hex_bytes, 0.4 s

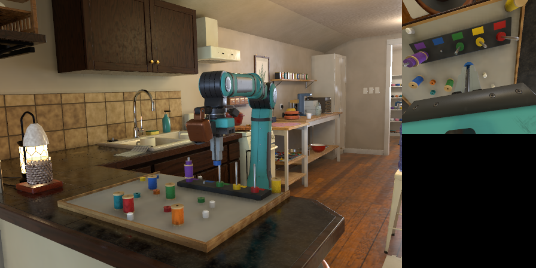R 44 197 1050, 0 100 -1, 80 0 -60, 6. Camera 337, 0 12 99, 100 4 0

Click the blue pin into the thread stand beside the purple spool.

97850B893800800800FFF
